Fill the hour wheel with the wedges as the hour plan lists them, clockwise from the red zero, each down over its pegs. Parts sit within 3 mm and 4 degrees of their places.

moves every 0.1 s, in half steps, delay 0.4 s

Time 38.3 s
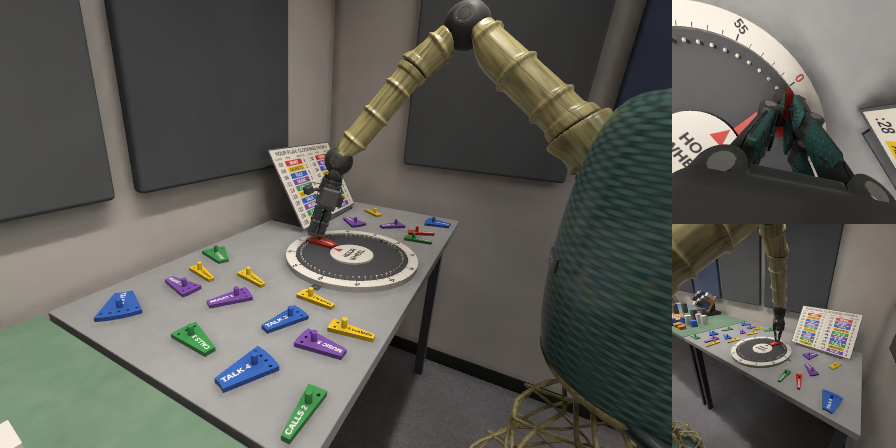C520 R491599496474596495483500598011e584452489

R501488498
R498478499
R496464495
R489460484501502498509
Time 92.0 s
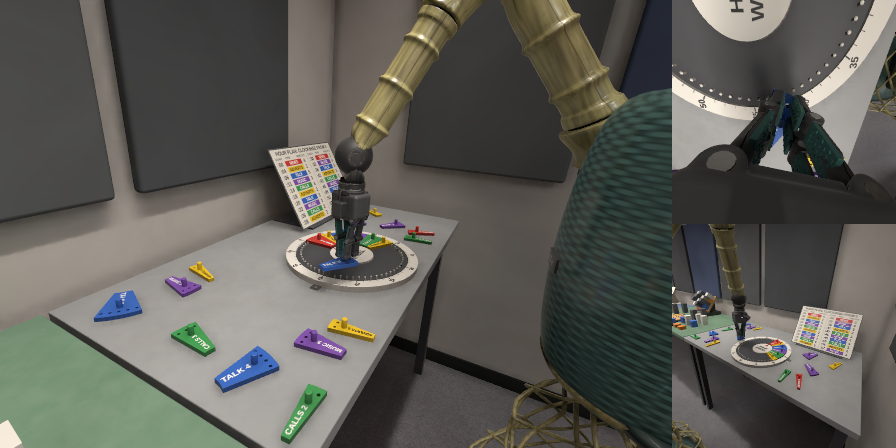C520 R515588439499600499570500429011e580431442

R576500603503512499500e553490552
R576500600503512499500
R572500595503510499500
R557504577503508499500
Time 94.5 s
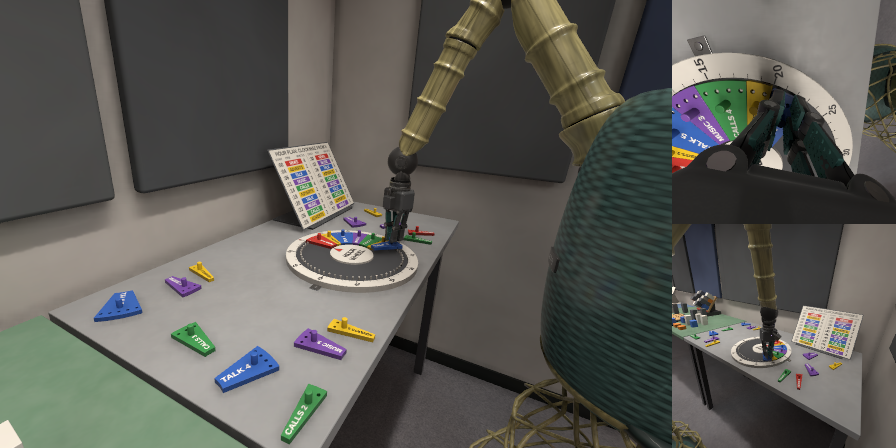C520 R553597489500600499556500417011e601431474

hold
hold
R500500500500500500510
R500500500500500500508
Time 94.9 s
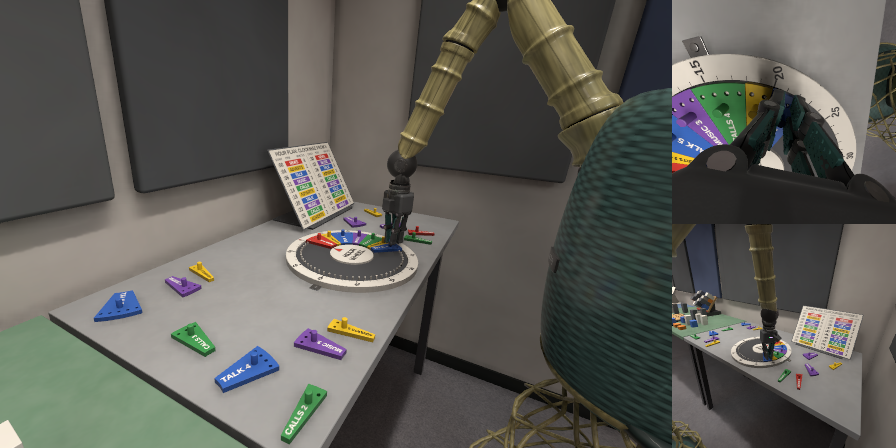C520 R553600489500600499556499417011e599432475

hold
hold
hold
R500492500
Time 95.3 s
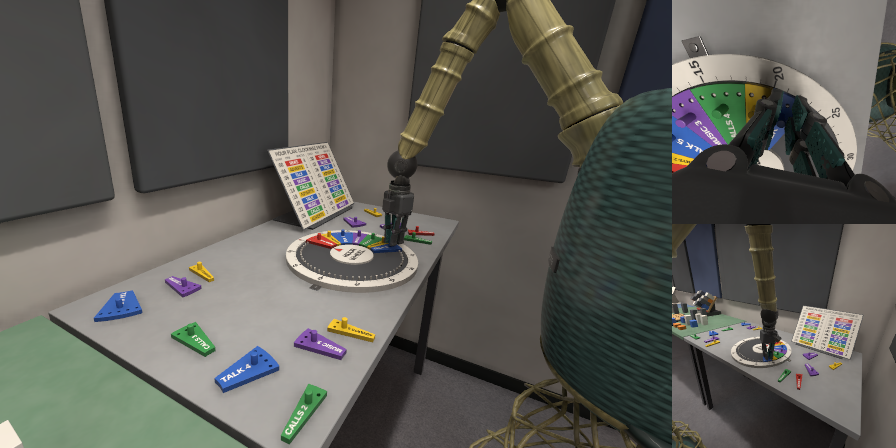C520 R553600489500600499556500417021e598433475

R500482500
R500464500
R501452505500498500509
R507458527500494500500
R514474552500490500500e547498530
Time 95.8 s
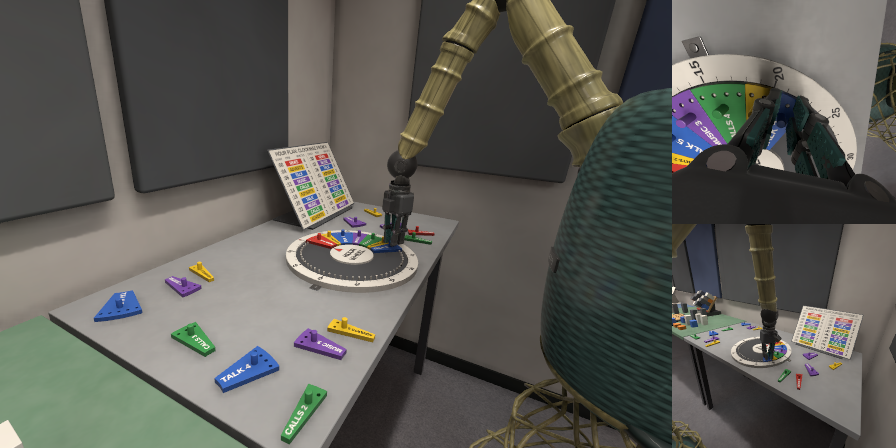C520 R553599489500600499556500417019e599432474

R520490581500484500500e550512553
R525498600501480498500e555522569
R527500611503478499500e559526574
R528500614502476501500
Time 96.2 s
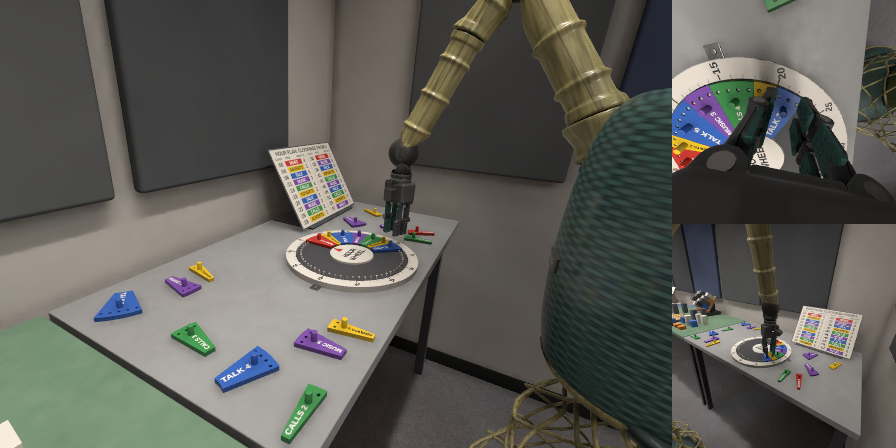C520 R553591492500600499557500418028e607428474

R530500615500476500500
R530502615503476499500e557536566
R527504616503476499500e553540564
R526508610503478499500e548544561
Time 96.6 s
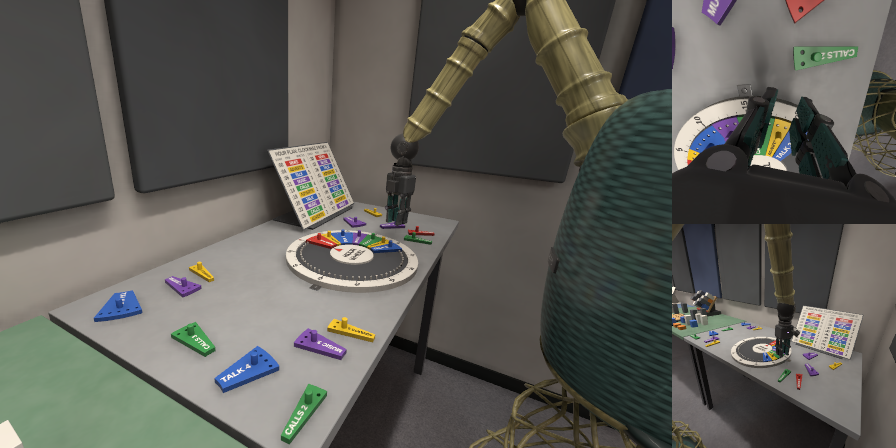C520 R558589512500600500568500427028e620432488

R524518598503482499500
R520526577502484501500
R512522547502490501500
R506512522503496499500
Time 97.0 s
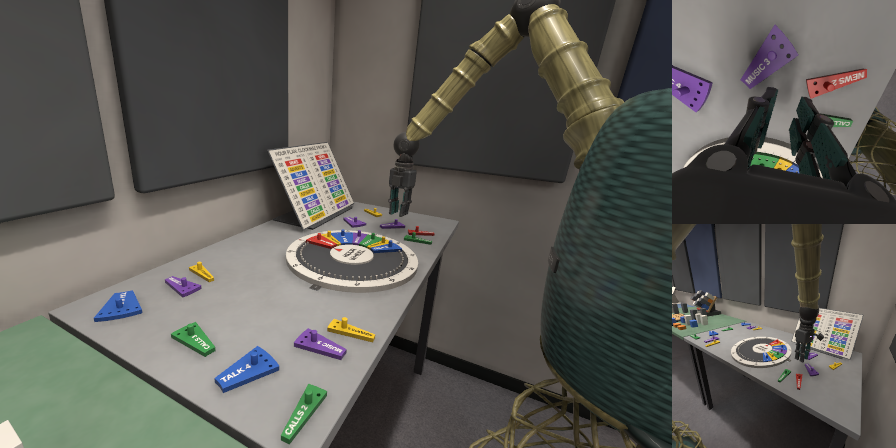C520 R565590538500600499580500441028e634440503

R500504507503498499500
hold
hold
hold
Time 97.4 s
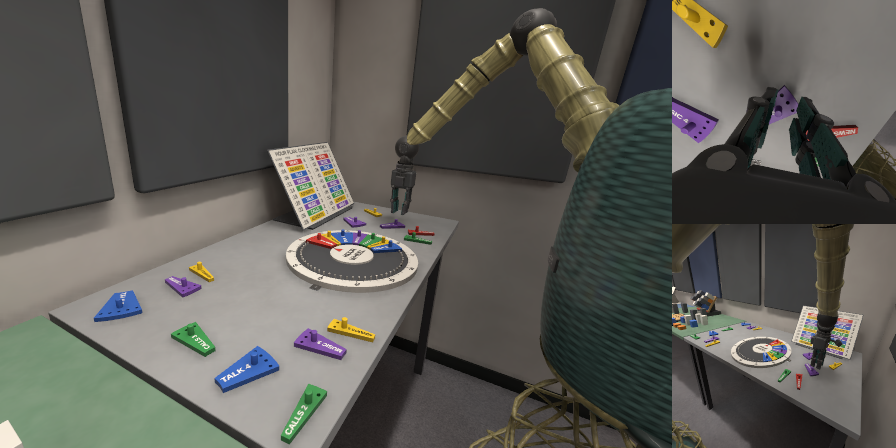C520 R569594555500600500587500450028e640449514

R495504492
R490512485
R490522485498498499500e488514509
R493530489
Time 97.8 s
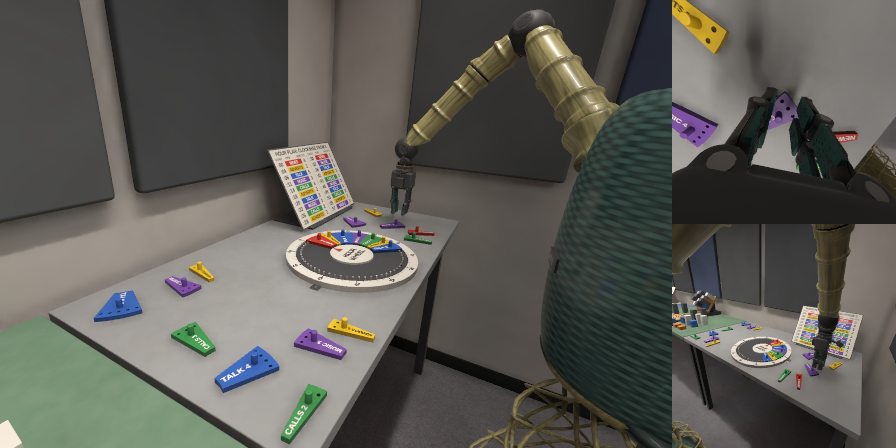C520 R569595556500600501587500451028e639450514

R498528496
R499520497
hold
hold
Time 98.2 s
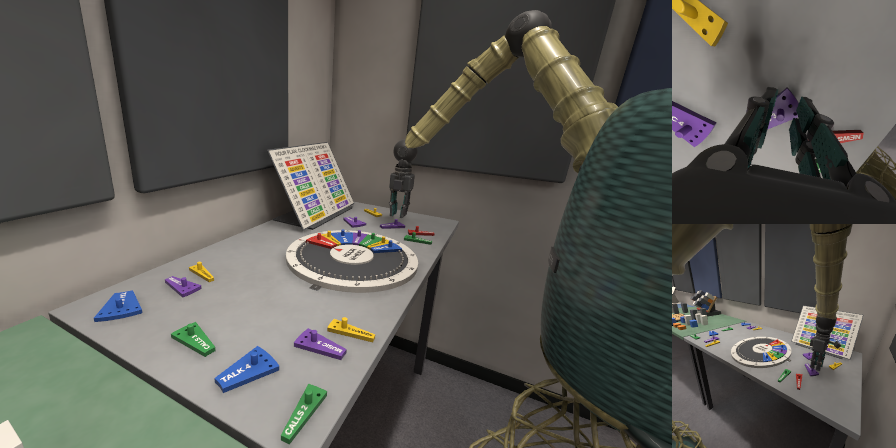C520 R568598554500600500587500452028e637451514

R500500500500500500472
hold
hold
R499498497
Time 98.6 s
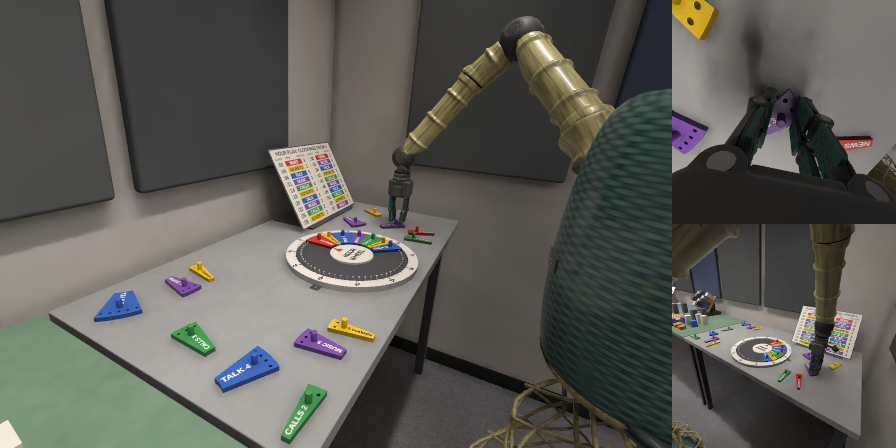C520 R567603553500600500588499452028e634453516

hold
hold
hold
R500488500
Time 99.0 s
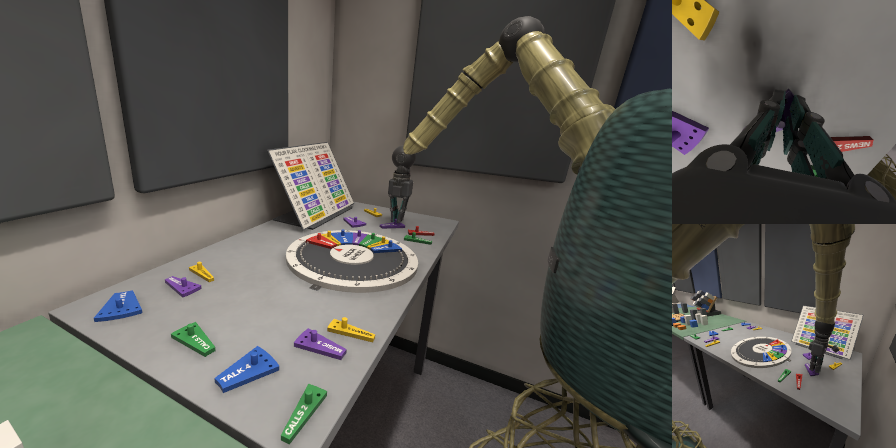C520 R567603554500600500588499452010e634453516

R501472498
R500446496e529474482
R499428490500502500500e533466475
R496440472500504500500e518462469
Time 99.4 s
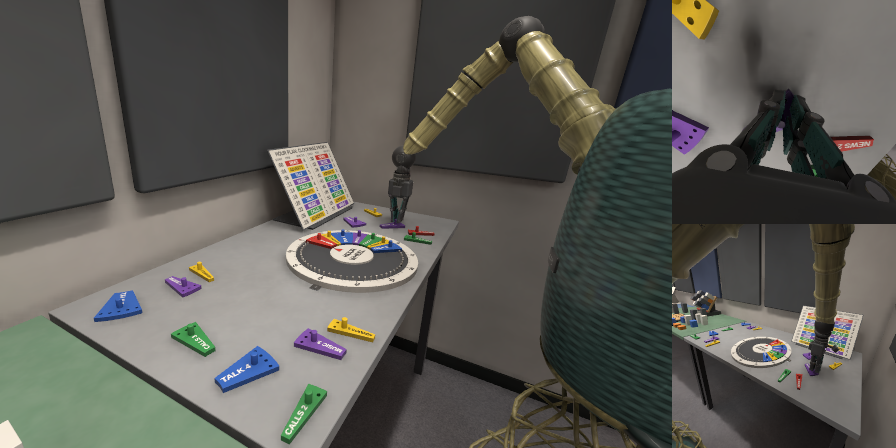C520 R567602553500600500588499452010e634453516

R491464448500506500500e497464466
R486484422500508500500e479464457
R481492403500510500500e464462451
R480498391500512500500e457462447
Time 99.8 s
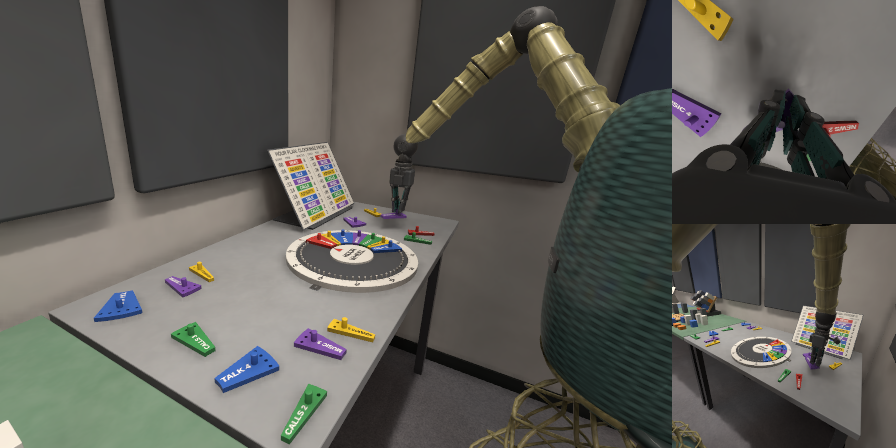C520 R567592553500600500587500451010e639448512

R481498387498512499500e454464445
R482500385498512499500e453466442
R482500388498512499500e454468440
R481498387497512501500e453470438
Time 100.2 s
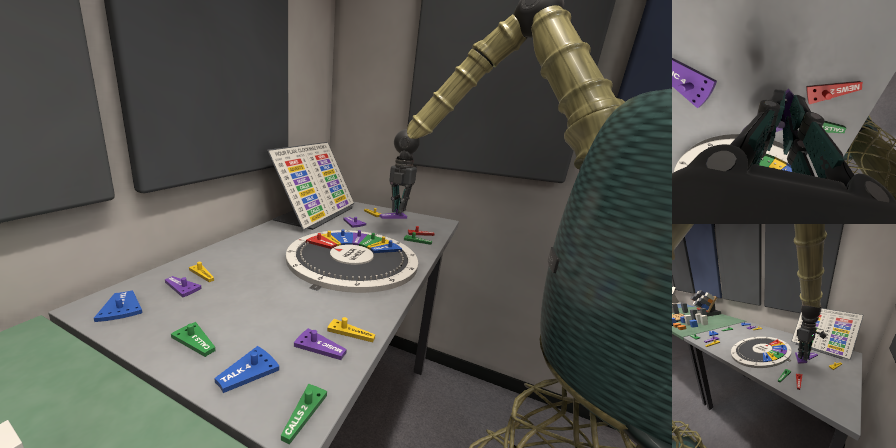C520 R565588537500600500584500446010e635439503

R478498387499512502500e454474436
R479498390500512500500e455476434
R482500397498512499500
R485504415497510501500
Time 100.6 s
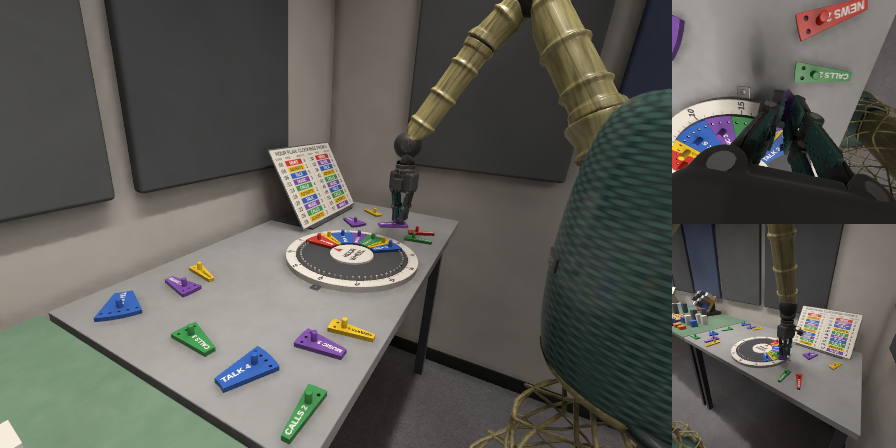C520 R561588512501600500579500438010e624431489

R488512437499506502500
R493524464497504501500
R496534486
R499530497
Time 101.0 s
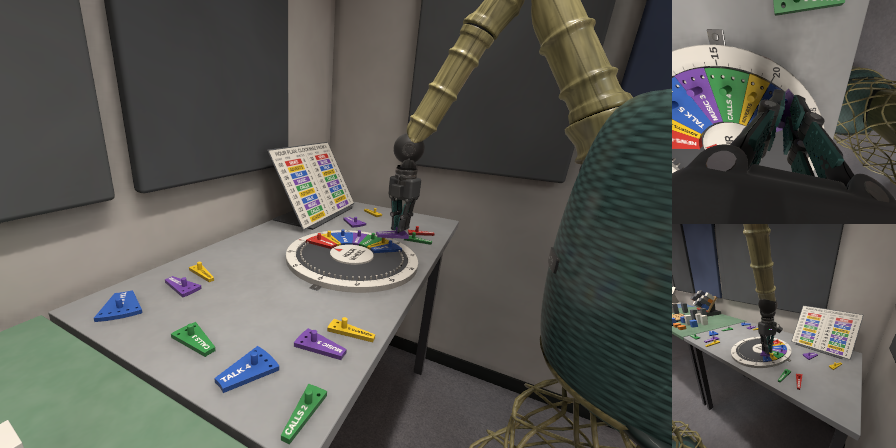C520 R557588489501600501573500431010e612426473

R500518500
hold
R498500499502500501500
hold
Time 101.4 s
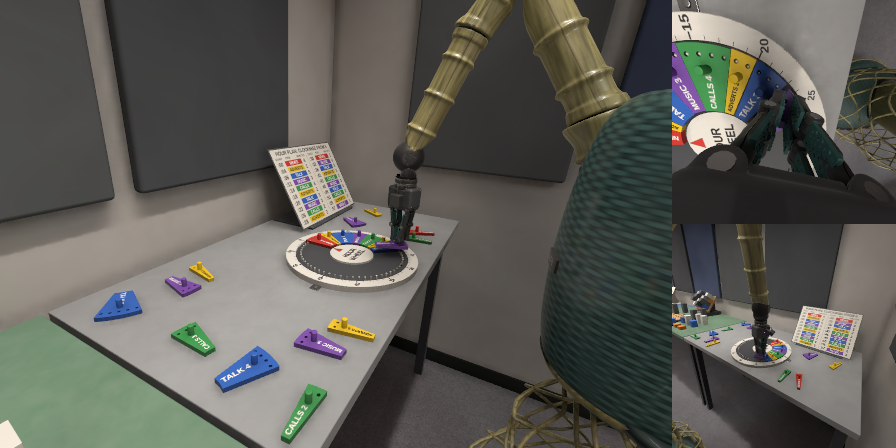C520 R555594479500600499570499429010e604427468

R500500500
hold
hold
R501502498
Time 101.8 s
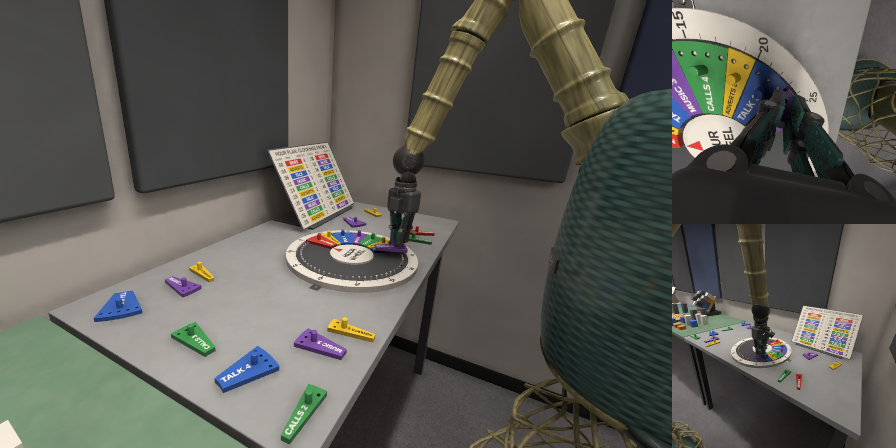C520 R555595479500600500570500429010e602428469

R502506497500498500500
R502508497
R501508498500498500500
R500510500
R501510503
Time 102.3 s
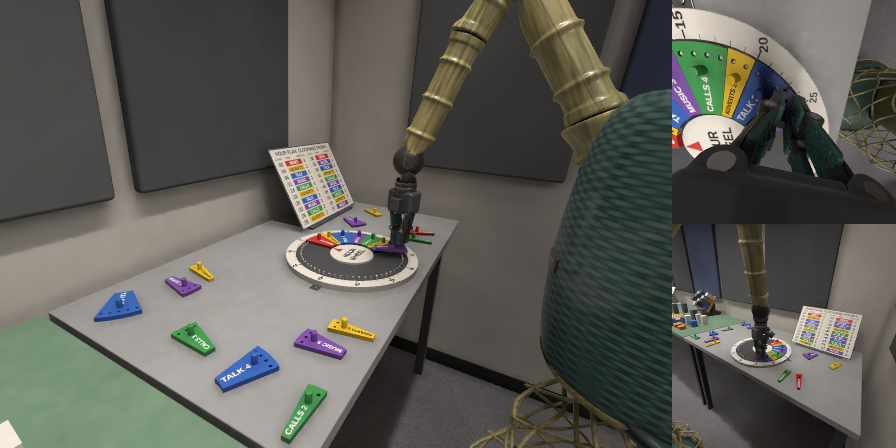C520 R555596479500600500570500429010e601428468

R501508503500502500500
R502508501
R500508500
R501506498
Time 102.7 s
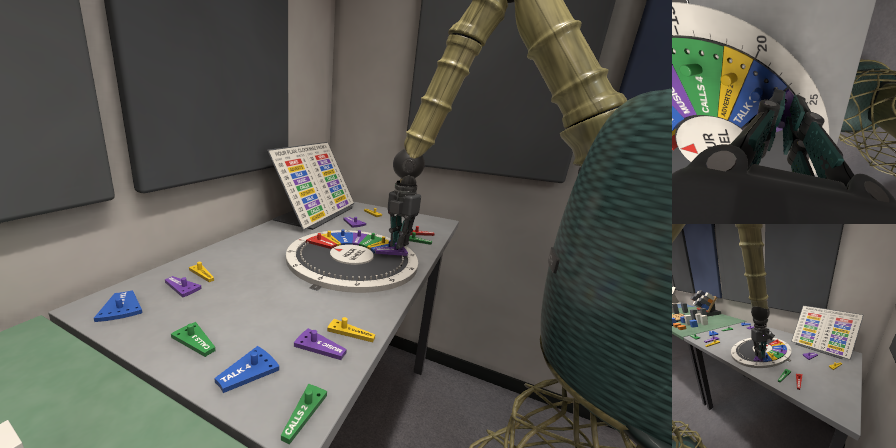C520 R555598479500600500571500430010e599429469

R501504498
hold
hold
R502500501500500500510
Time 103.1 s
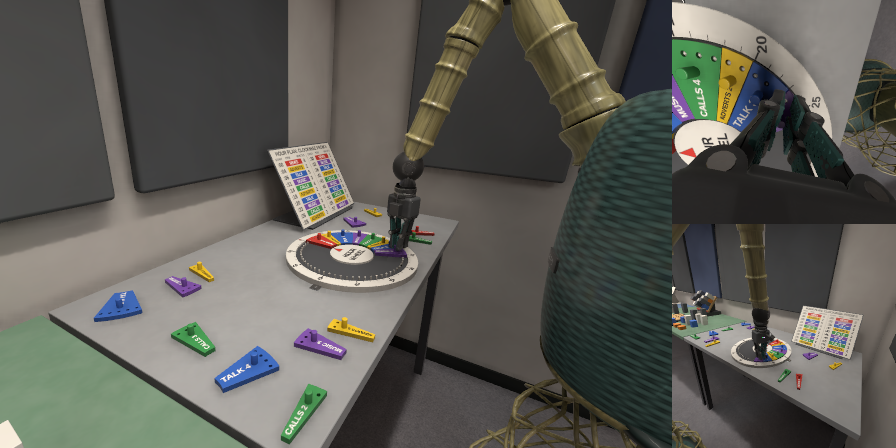C520 R555600480500600500571500429011e598431469

R502500501500500500508
hold
hold
hold
R498492499
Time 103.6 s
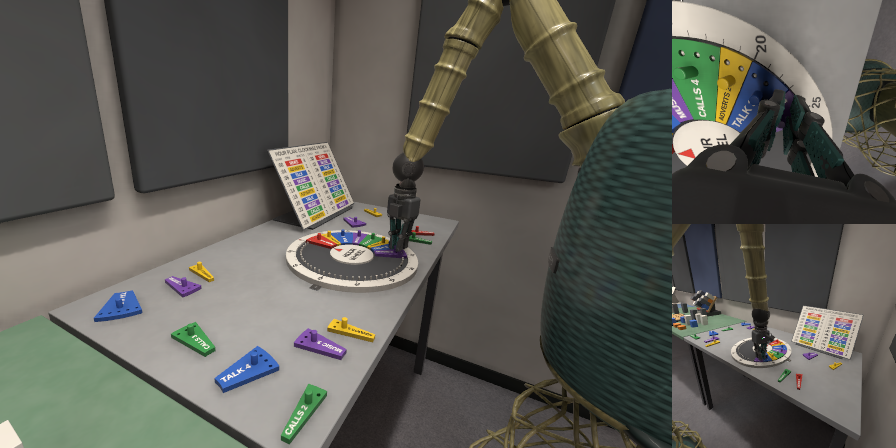C520 R555600479500600500571500429011e597431470

R498480499
R502462501
R505450508500496500509
R516460528500486500500
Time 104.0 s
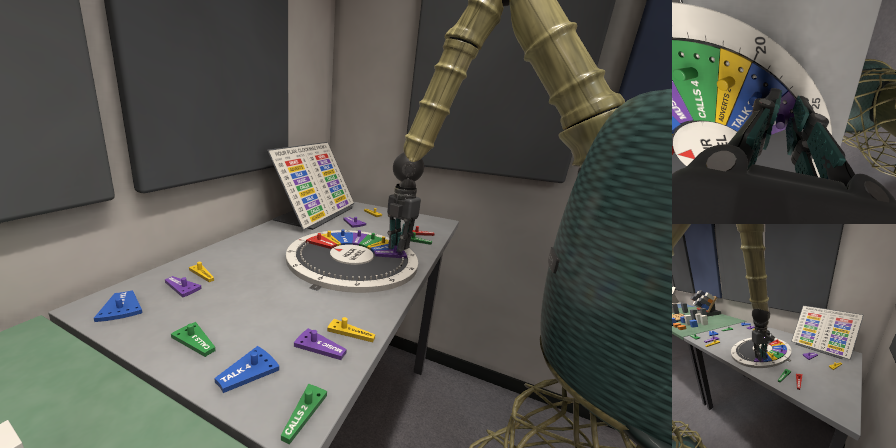C520 R555600480500600500571500429019e597431470

R526476555500476500500e565496547
R537490582500462500500e578510576
R550498604500452500500e591522590
R556504614500448500500e598532594
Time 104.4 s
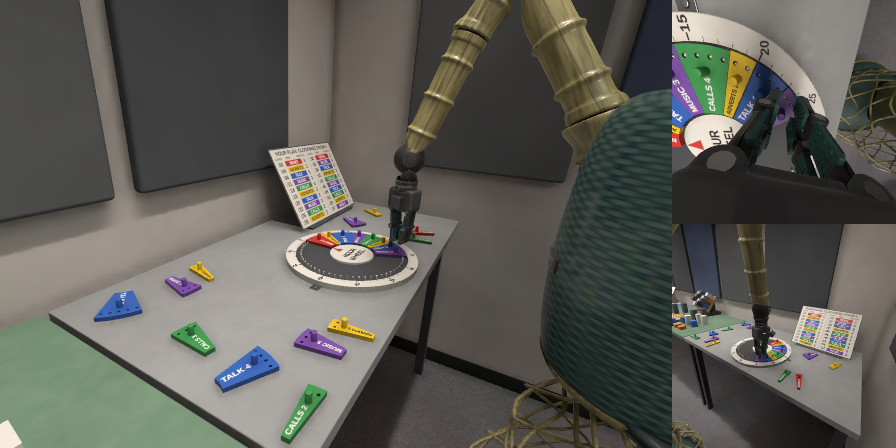C520 R556593480500600500572500430022e605427468

R557510612501448498500e595540591
R550520601503454499500e578542576
R540526582503462499500e555540560
R524522549503476499500e527526537
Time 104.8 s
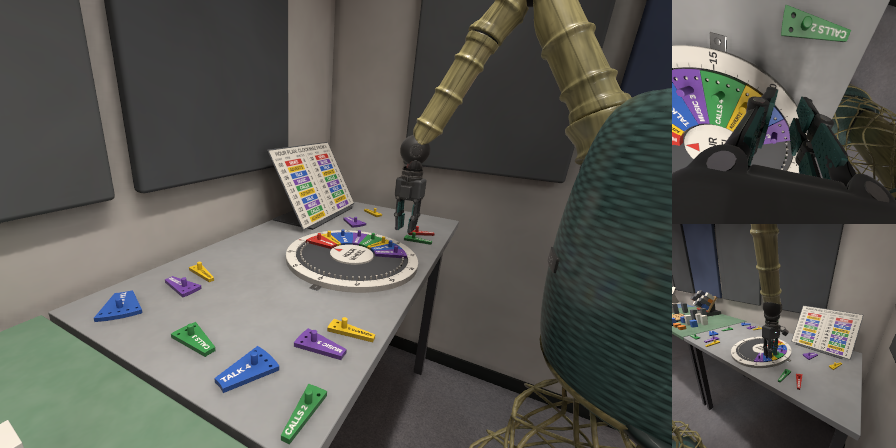C520 R564590497500600499588500452028e622428483

R512512523503488499500e507512516
R505504508e496502502
Re495498497
hold
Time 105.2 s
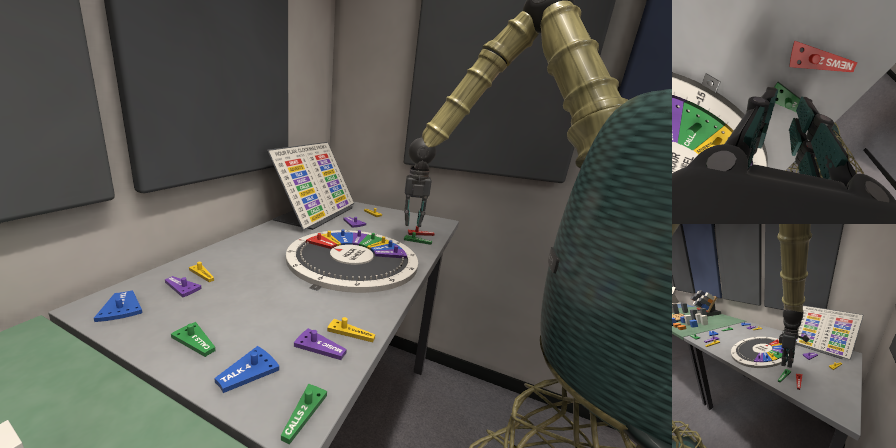C520 R574594519500600499599500485028e641438502

hold
R496506491
R496512484
R497522485
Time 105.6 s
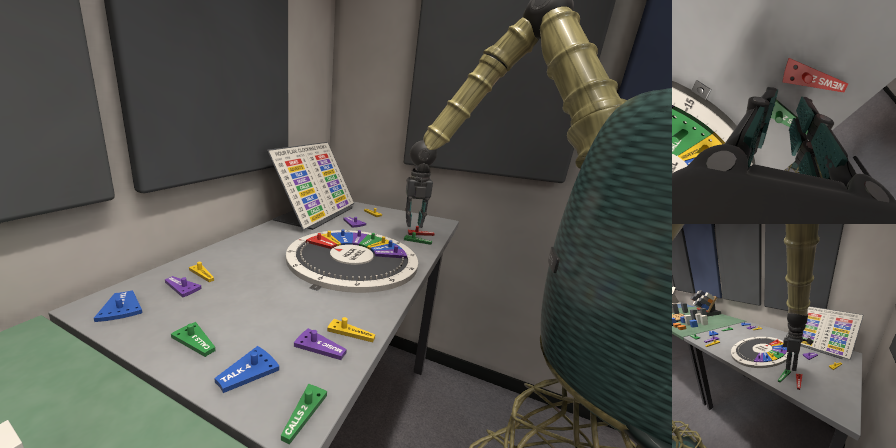C520 R576595522500600500599500490028e642440504

R498530487499502502500
R500528493
R499520497500500500500
R501508498
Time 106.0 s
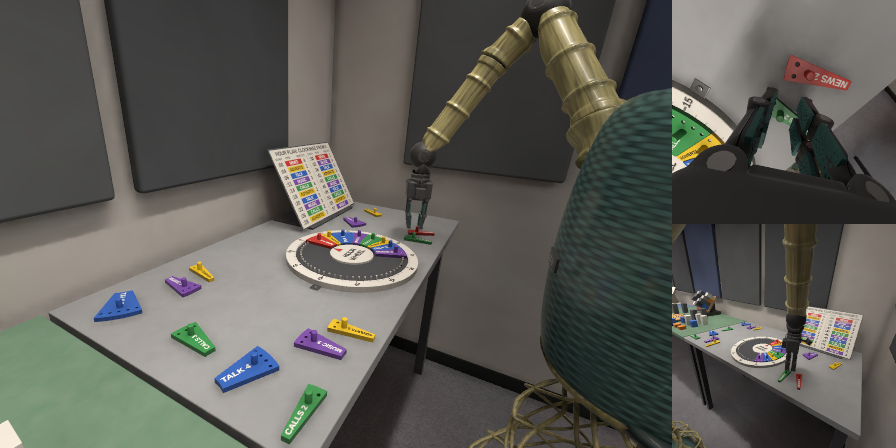C520 R576597521500600500599500490028e640439503

hold
hold
R500500500500500500472
hold
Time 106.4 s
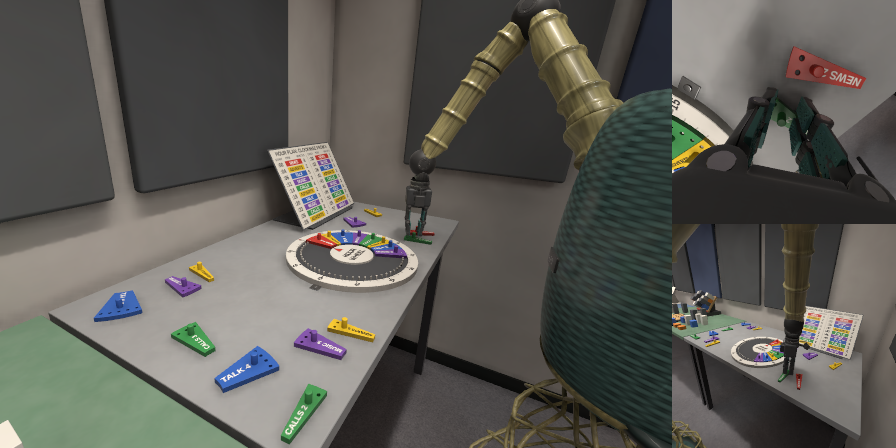C520 R576603519500600500599500489028e634441504

hold
hold
hold
hold
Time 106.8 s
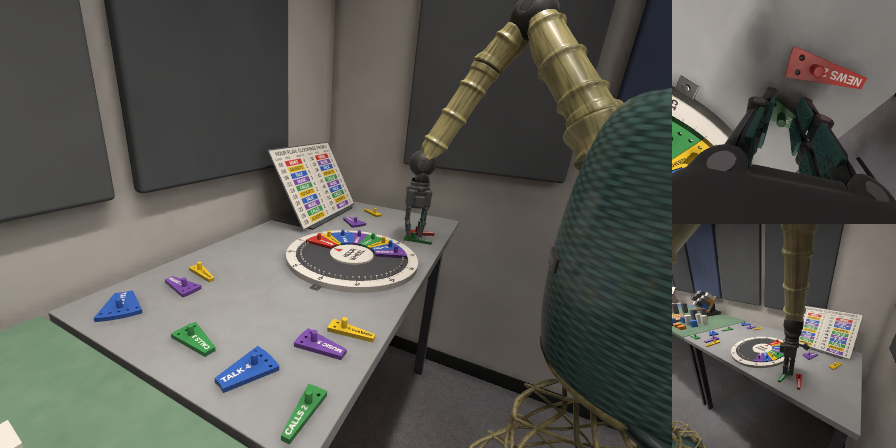C520 R576603519500600500599500489027e634441504

R500488500
R501472498
R499446497500498500500e548480486
R497430494500494500500e563476484
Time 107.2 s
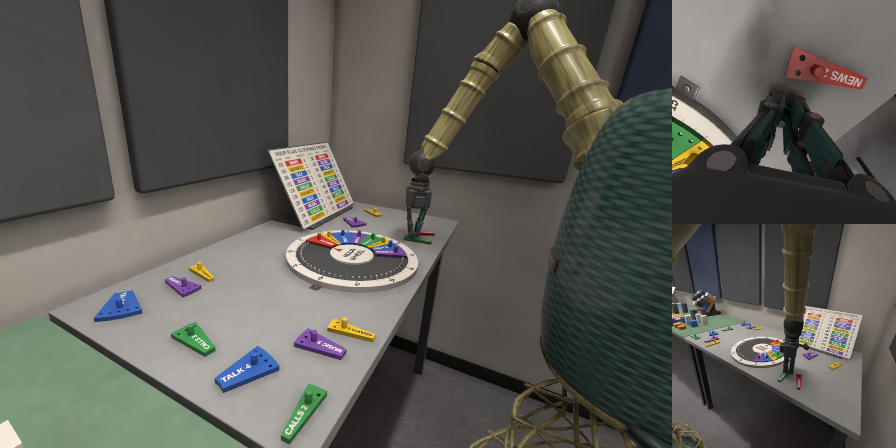C520 R576603519500600500599500489010e634441504

R494440487500480500500e555486488
R491464481500464500500e538498502
R487486471498446499500e528512516
R483496462500430500500e524522526
